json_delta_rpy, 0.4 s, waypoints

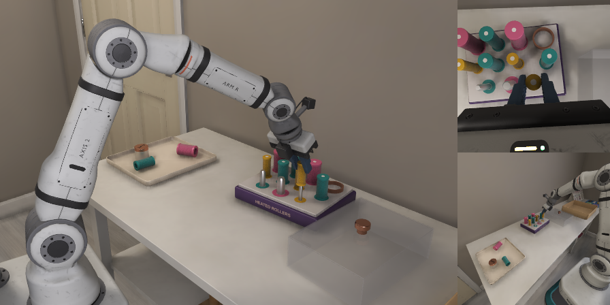R 660 -68 145, 48 11 -87, 24 -97 0, 24. Camera -99 -916 676, 49 77 -40, 84 -54 -1

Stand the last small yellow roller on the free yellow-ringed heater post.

{"arm": {"position": {"x": 0.2, "y": -0.4, "z": -31.7}, "grip": 0.16}}
